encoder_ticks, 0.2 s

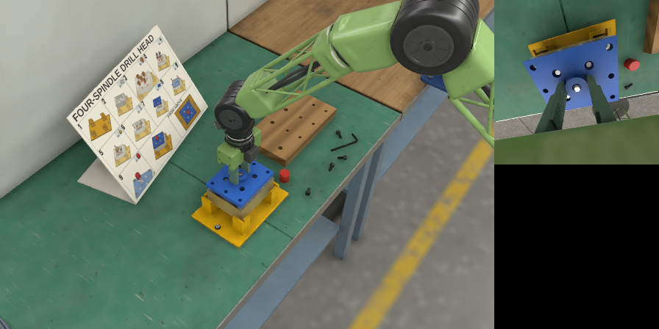R joints 4 46 91 0 43 15, 931 -63 123, 0 0 -100, -33 -94 0, 35. Torso joints 657. Base. Camera 633 786 1202, 21 -62 -75, -95 -32 0
2094,2566,3086,2046,2540,2222,35,657,0,0,2048

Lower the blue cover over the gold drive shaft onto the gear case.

2095,2568,3088,2046,2536,2222,24,657,0,0,2048
